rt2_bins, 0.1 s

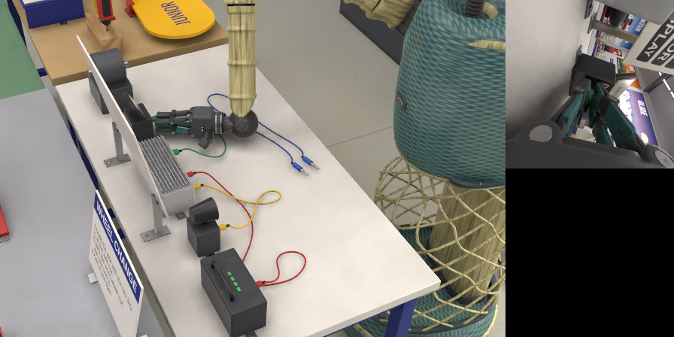R 832 -189 42, 96 -28 -4, 5 1 100, 10. Camera 966 1433 1313, -18 -72 -67, -97 23 2

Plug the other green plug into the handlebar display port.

0 129 128 129 128 128 128 254
